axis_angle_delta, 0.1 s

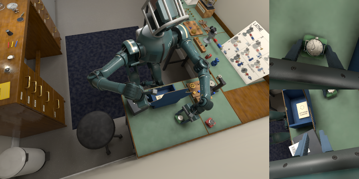R 431 -287 200, 10 50 -86, 98 -19 1, 28. L 590 -85 18, -2 -47 -88, -100 3 1, 59. Base. Camera 626 -514 897, -37 25 -89, 45 89 6

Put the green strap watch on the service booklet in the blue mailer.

left position: 0.0 0.2 0.6; rotation: -0.13 -0.95 0.30 0.1; gripper: 5.4
base: 0.0 0.0 0.0
